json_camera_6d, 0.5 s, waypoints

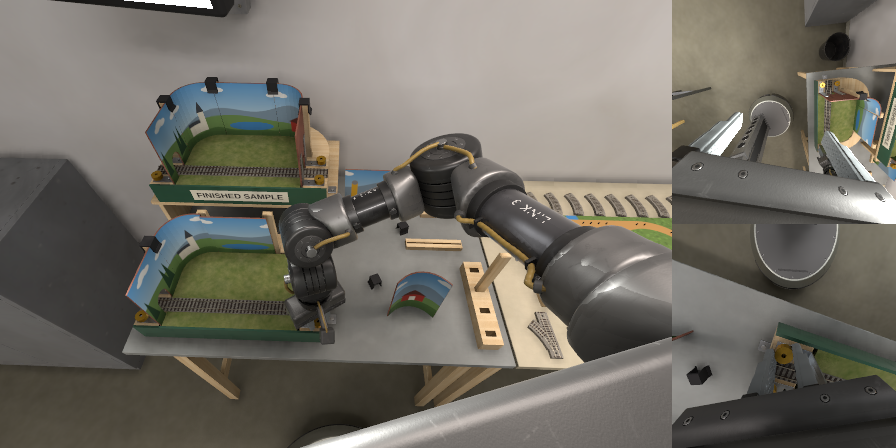R -40 211 708, 0 62 78, -86 40 -31, 24. L -456 88 275, 0 61 79, 36 -74 57, 110. Base. Head -14 52. Camera 769, 0 -62 -79
{"right": {"position": [-0.040, 0.211, 0.708], "rotation": [0.508, 0.676, -0.534, -0.861, 0.400, -0.314], "gripper": 0.024}, "left": {"position": [-0.456, 0.088, 0.275], "rotation": [-0.934, -0.279, 0.223, 0.357, -0.738, 0.573], "gripper": 0.110}, "base": [0.000, 0.000, 0.000], "head": [-0.245, 0.907]}

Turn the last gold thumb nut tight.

{"right": {"position": [-0.040, 0.211, 0.708], "rotation": [0.601, 0.626, -0.496, -0.799, 0.473, -0.371], "gripper": 0.039}, "left": {"position": [-0.456, 0.088, 0.275], "rotation": [-0.934, -0.279, 0.223, 0.357, -0.738, 0.573], "gripper": 0.110}, "base": [0.000, 0.000, 0.000], "head": [-0.245, 0.907]}
